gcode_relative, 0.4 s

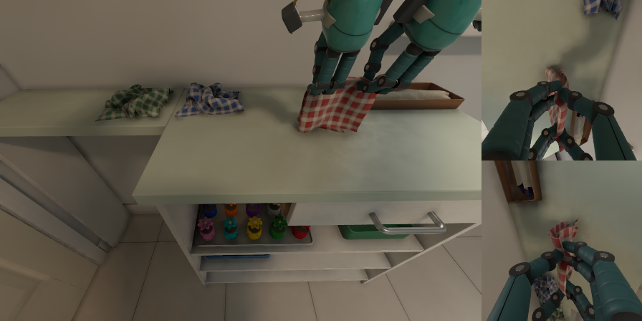R 529 -234 921, 43 8 -90, -90 0 -44, 0, tips 0 -5 142, 12 8 145, -12 7 145. L 529 -142 918, 42 -7 -90, 91 0 42, 0, tips 0 4 142, 12 -7 145, -12 -7 145. Base. Head 0 44. Camera 190 0 1046, 72 0 -69, 0 -100 0

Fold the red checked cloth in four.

T1 G91 G1 X-19.9 Y-0.2 Z-18.1 A-0.3 B-2.6 C0.4 S0.0
T2 G91 G1 X-20.3 Y0.8 Z-18.1 A-0.2 B-2.6 C-0.1 S0.0
